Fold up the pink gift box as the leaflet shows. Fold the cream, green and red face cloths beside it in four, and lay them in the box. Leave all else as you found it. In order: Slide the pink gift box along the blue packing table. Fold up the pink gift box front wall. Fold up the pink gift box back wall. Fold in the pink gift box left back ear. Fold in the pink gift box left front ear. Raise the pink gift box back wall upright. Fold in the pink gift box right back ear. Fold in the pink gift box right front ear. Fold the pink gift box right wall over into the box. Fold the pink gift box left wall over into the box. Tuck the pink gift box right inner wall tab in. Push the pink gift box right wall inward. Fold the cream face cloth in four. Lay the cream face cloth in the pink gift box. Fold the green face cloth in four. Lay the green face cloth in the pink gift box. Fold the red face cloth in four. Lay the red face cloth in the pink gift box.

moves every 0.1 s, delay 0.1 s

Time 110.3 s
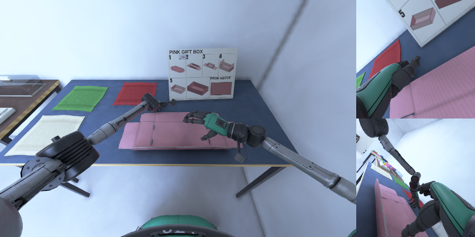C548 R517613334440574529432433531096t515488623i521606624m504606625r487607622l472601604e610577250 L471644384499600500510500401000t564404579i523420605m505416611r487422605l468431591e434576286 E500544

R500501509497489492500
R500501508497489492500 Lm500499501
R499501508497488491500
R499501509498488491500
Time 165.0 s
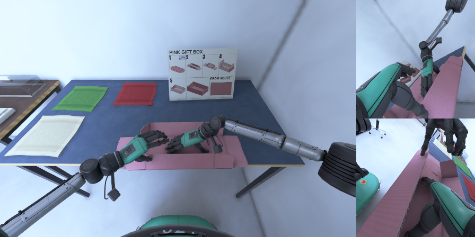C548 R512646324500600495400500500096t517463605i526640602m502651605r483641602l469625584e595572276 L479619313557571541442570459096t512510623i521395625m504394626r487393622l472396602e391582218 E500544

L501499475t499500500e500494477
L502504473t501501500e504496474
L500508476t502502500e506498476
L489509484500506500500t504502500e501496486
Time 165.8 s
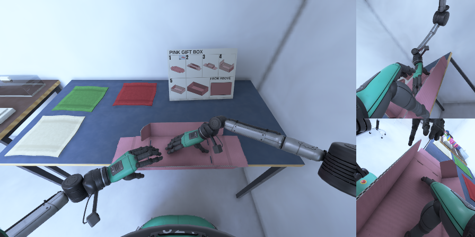C548 R512646324500600495400500500096t517463605i526640602m502651605r483641602l469625584e595572276 L470624298562572531436570469096t515512623i521395625m504394626r487393622l472396602e389577209 E500544

L480510502499512502500
L482510505499512503500
L484509506499511503500
L490505509499510501500
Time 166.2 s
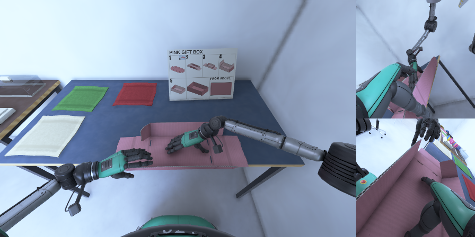C548 R512646324500600495400500500096t517463605i526640602m502651605r483641602l469625584e595572276 L462628299565574519429568480096t515512623i521395625m504394626r487393622l472396602e387578217 E500544

L496500514499509500500
L499497519500506500500
L501497521e502505520
L504497521
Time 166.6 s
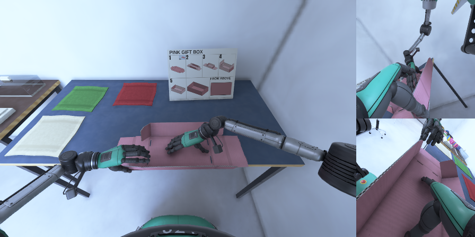C548 R512646324500600495400500500096t517463605i526640602m503651605r483641602l469625584e595572276 L460628305566574512427567488096t515512623i521395625m504394626r487393622l472396602e388581226 E500544

L506497521t500501500
L509496519
L512496517t498500500
L515496514
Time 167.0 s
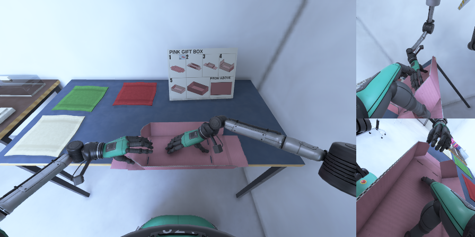C548 R512645324500600495400500500096t517463605i526640602m503651605r483641602l469625584e595572276 L463627313566574511427567488096t517513623i521395625m504394626r487393622l472396602e391583233 E500544

L518496512
L520495508
L520495505t498498501
L521496502
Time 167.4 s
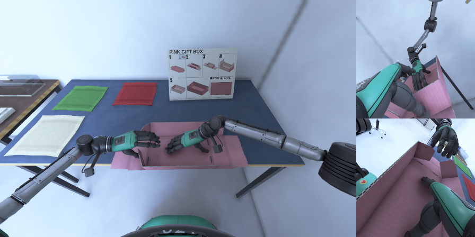C548 R512645324500600495400500500096t517463605i526640602m503651605r483641602l469625584e595572276 L471625317566574512427567488096t515514622i521395625m504394626r487393622l472396602e394586237 E500544

L521498499
L521499495500500500500t499497501
L521500492e502501500
L519502490t500497501
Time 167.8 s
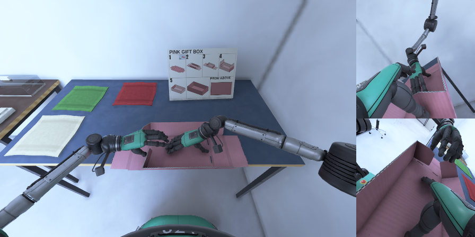C548 R512645324500600495400500500096t517463605i526640602m503651605r483641602l469625584e595572276 L479624317566574512427567488096t514513622i521395625m504394626r487393622l472396602e396588237 E500544

L516502490
L509502493t502498501
L503500497
hold
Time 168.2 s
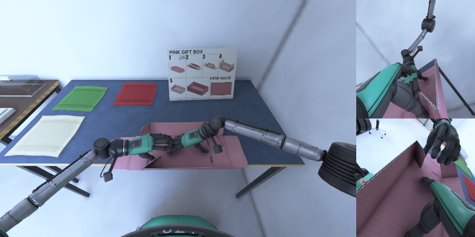C548 R512646324500600495400500500096t517463605i526640602m503651605r483641602l469625584e595572276 L485625313566574512427567488096t513512623i521395625m504394626r487393622l472396602e396588236 E500544

Lt502499501
L499500501
L495499504t502500500
L491498507
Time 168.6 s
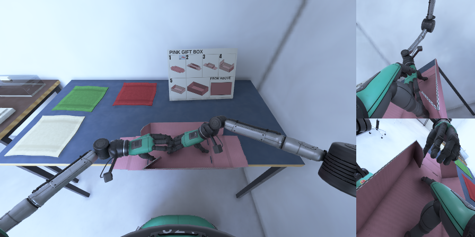C548 R512646324500600495400500500096t517463605i526640602m503651605r483641602l469625584e595572276 L485625313566574512427567488096t515511623i521395625m504394626r487393622l472396602e396588237 E500544

L488498508t502501500
L487498508
L486499506
L485499504
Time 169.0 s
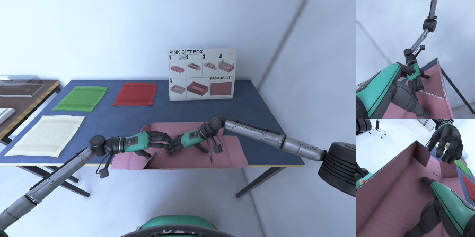C548 R512646324500600495400500500096t517463605i526640602m503651605r483641602l469625584e595572276 L480624316566574512427567488096t516512623i521395625m504394626r487393622l472396602e396587238 E500544

L485499502
L485500501t499500500
L485500499
L485501497
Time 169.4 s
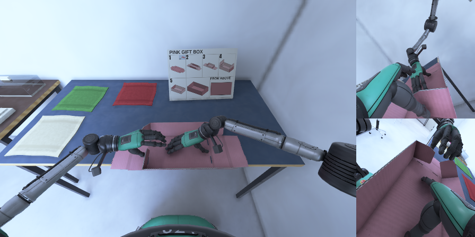C548 R512646324500600495400500500096t517463605i526640602m503651605r483641602l469625584e595572276 L473624317566574512427567488096t516512623i521395625m504394626r487393622l472396602e394586236 E500544

L486501496
L486500496500500501500e492493497
L487491499499502503500e488488501
L488482503499503506500e486484506
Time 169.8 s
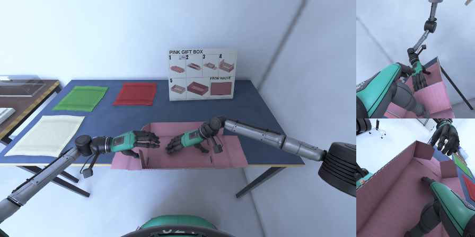C548 R512645324500600495400500500096t517462605i526640602m503651605r483641602l469625584e595572276 L467624315565575511426566488096t515512623i521396625m504394626r487393622l472396602e390583235 E500544

L489477505499503507500e487482509
L490478504499503507500e488482509
L495483504499503510500
L500488503499503513500
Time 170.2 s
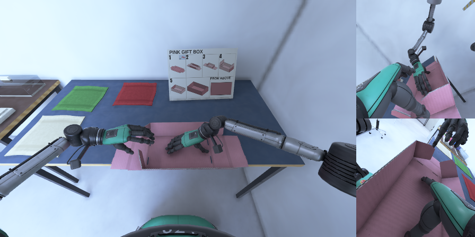C548 R512646324500600495400500500096t517463605i526640602m503651605r483641602l469625584e595572276 L462615317558581507419558490096t515512623i521396625m504394626r487393622l472396602e385575239 E500544

L503490503498503514500
L504491503498503514500
L504492503499502514500
L503492503499502512500
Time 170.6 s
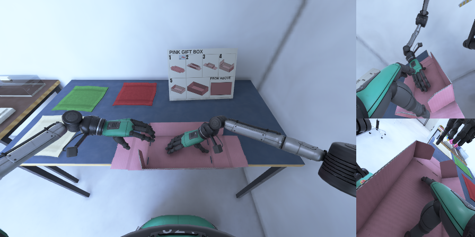C548 R512645324500600495400500500096t517463605i526640602m503651605r483641602l469625584e595572276 L463611318540592503408540493096t515512623i521396625m504394626r487393622l472396602e383570245 E500544

L502495502499501508500
hold
L500500500
hold
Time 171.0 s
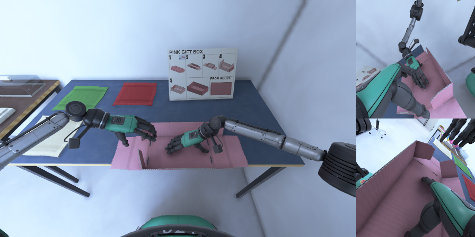C548 R512645324500600495400500500096t517463605i526640602m503651605r483641602l469625584e595572276 L463610319530595502405530494096t515512623i521396625m504394626r487393622l472396602e383569248 E500544

L500499501
L502499503500494500500
R501504497 L505498506500488501500
L506498507499486502500
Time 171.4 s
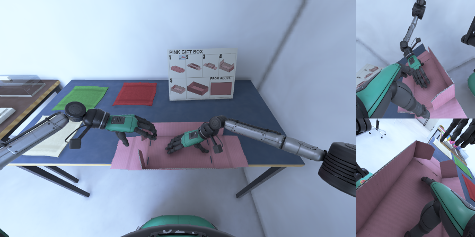C548 R512645324500600495400500500096t517463605i526640602m503651605r483641602l469625584e595572276 L464610320530595505406530486096t515512623i521396625m504394626r487393622l472396602e383568247 E500544

L506498508499486503500
R501504497 L507498509499486503500
R501504496 L507498508499485502500
L506498508500485502500
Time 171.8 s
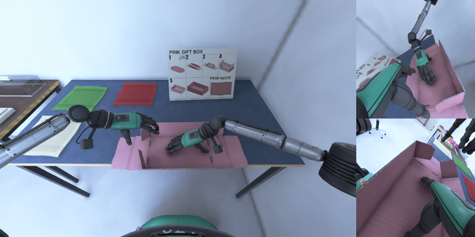C548 R512645323500600495400500500096t516463605i526640602m503651605r483641602l469625584e595572276 L467609324525597508410526465096t515512623i521396625m504394626r487393622l472396602e382567247 E500544

L506497507500486503500
R501504497 L507497507499486503500
R501504496 L507498508499485502500
L507498508499485502500
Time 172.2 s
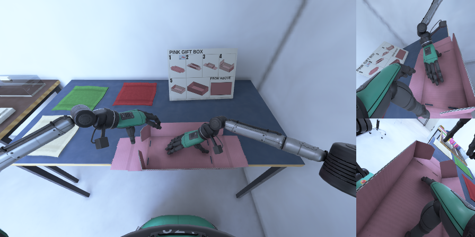C548 R512645323500600495400500500096t516463605i526640602m503651605r483641602l469625584e595572276 L469608327519597512419522446096t515512623i521396625m504394626r487393622l472396602e383568248 E500544

L507498508500486502500
R501504497 L506501510500485501500
L506504511501484500500
R501504496 L506506511501484500500
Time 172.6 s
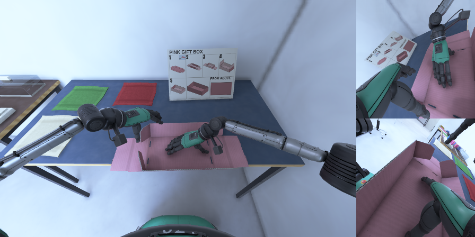C548 R512645323500600495400500500096t516463605i526640602m503651605r483641602l469625584e596572275 L472608331515598515432521430096t515512623i521396625m504394626r487393622l472396602e386573249 E500544

L507506511502485500500
L507506511502485500500
R501504497 L506506511501484500500
L506505512501484499500
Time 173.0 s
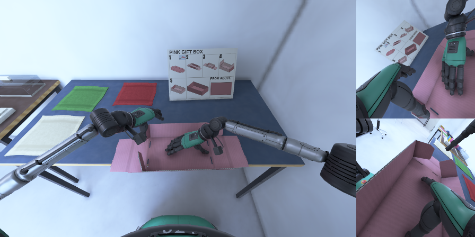C548 R512645322500600495400500500096t516463605i526640602m503651605r483641602l469625584e596572275 L474611336511597520450523416096t515512623i521396625m504394626r487393622l472396602e394581250 E500544

R501504496 L507505512502484499500
L507505511502484500500e521517504
R501504496 L507506511501485500500
L507506511501485500500
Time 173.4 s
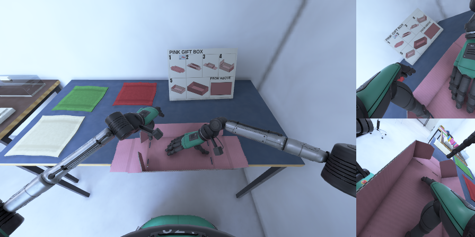C548 R512645322500600495400500500096t516463605i526640602m503651605r483641602l469625584e596572275 L477613341507597524471525408096t515512623i521396625m504394626r487393622l472396602e403589252 E500544

L507507510501485500500
R501504496 L505511507502487500500
L503516504503491500500
R501504496 L502519502504493501500
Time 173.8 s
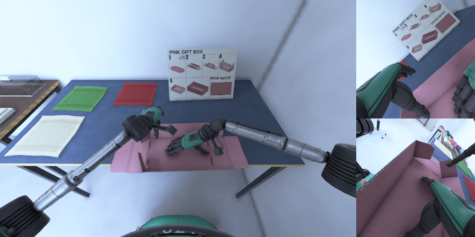C548 R512646321500600495400500500096t516463605i526640602m503651605r483641602l469625584e596572275 L479618345503596527489527404096t515512623i521396625m504394626r487393622l472396602e411594252 E500544

L502519502504492500500
R501504496 L502519503503492500500
L502519503503493500500
L502518501502496500500
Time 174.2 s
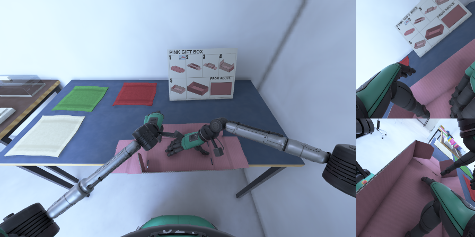C548 R512646321500600495400500500096t516463605i526640602m503651605r483641602l469625584e596572275 L479626346500595532500532405096t515512623i521396625m504394626r487393622l472396602e417598249 E500544

R501504497 L501516500
L500514500
R501504497 L500513500
L500508500
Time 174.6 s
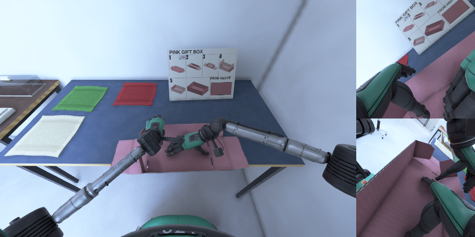C548 R512645321500600495400500500096t516463605i526640602m503651605r483641602l469625584e597572275 L480633346499595533501533405096t515512623i521396625m504394626r487393622l472396602e418599247 E500544

R501504497 L500503500
hold
hold
L500501498499499500500
L499502495498498500500
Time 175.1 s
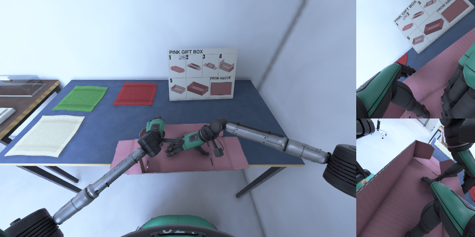C548 R512646320500600495400500500096t516463605i526640602m503651605r483641602l469625584e597572275 L480634346499595532501532405096t515512623i521396625m504394626r487393622l472396602e419599247 E500544

L499502494498498500500
L498502494498498500500
L499502491e496499497
L500502487
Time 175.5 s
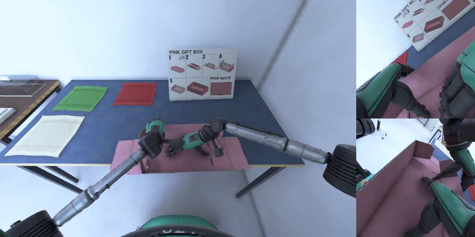C548 R512646320500600495400500500096t516463605i526640602m504651605r483641602l469625584e597572275 L479634344499595530503530405096t515512623i521394624m504394626r487393622l472396602e419600246 E500544

L501502486
L501502485
L501503485i500504502
L501505486i500506502
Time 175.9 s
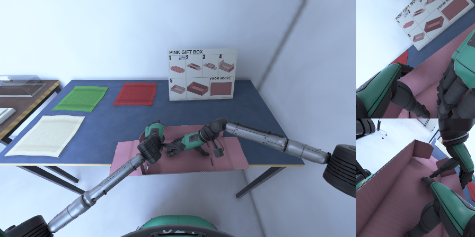C548 R512646320500600495400500499096t517463605i526640602m506651605r483641602l469625584e597572275 L479633338499595531504531405096t515512623i521389622m504394626r487393622l472396602e417600242 E500544

L501507490i500508503
L501508495i500509504
L500507499i500508503
L500508499
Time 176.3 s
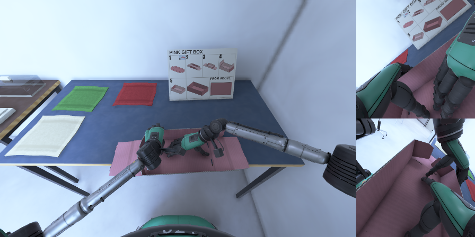C548 R512646320500600495400500499096t517463605i526640602m506651605r483641602l469625584e597572275 L480635335499595530504530405096t515512623i521393624m504394626r487393622l472396602e416600241 E500544

L500508499i500505502
L500509499
L500509499
hold
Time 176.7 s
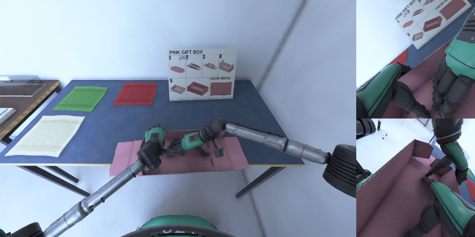C548 R512646320500600495400500499096t517463605i526640602m506651605r483641602l469625584e597572275 L480636336499595530504530405096t515512623i521396625m504394626r487393622l472396602e416600241 E500544

Li500502501
hold
R502503500
R503498500 Li500503501
R504492500
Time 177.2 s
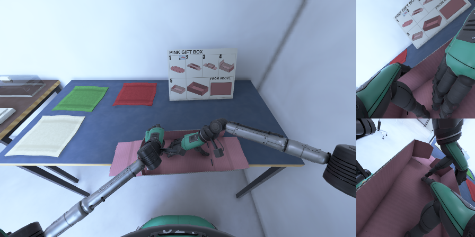C548 R512645320500600495400500499096t517463605i526640602m506651605r483641602l469625584e597572275 L480636336499595530504530405096t515512623i521395624m504394626r487393622l472396602e417600241 E500544

R504488500e506491502
R505485501
R511481502501500503500 Lt501500500
R518477504501499507500
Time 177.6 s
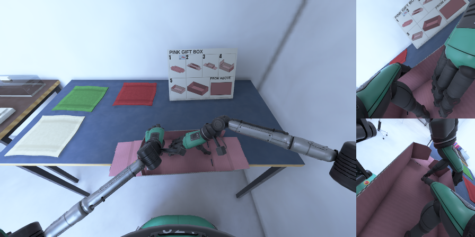C548 R514640320501600495400501499096t517463606i526640602m505646609r483641602l469625584e601568274 L480636335499595530504530405096t515512623i521395624m504394626r487393622l472396602e417600241 E500544

R522477503501499508500
R523477504502499508500 Li500502501
R523477504502498508500
R522478505502498509500
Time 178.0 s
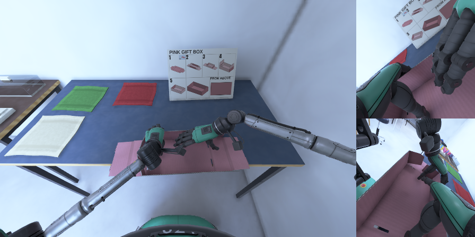C548 R523630322489599498401489498096t517463606i526640602m505646609r483641602l469625584e609564267 L480636335499596529504529405096t515513623i521395625m504394626r487393622l472396602e416600241 E500544

R518479511501499509500 Li500501500
R515481517500500510500
R514483520499500510500 Lt501500500i501500500
R514483521499500510500
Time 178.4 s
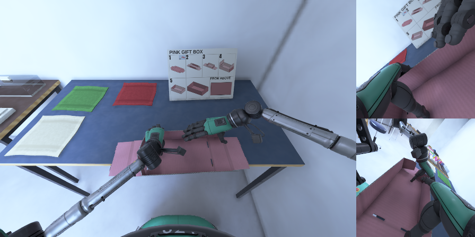C548 R530621327475597499403475496096t517463606i526640602m505646609r483641602l469625584e611563265 L480636335499596529504529404096t515512623i521396624m504394626r487393622l472396602e417600241 E500544

R513483521499500511500
R514483520499500511500 Li500501500
R514483520499500510500
R512484519500500509500e495499508
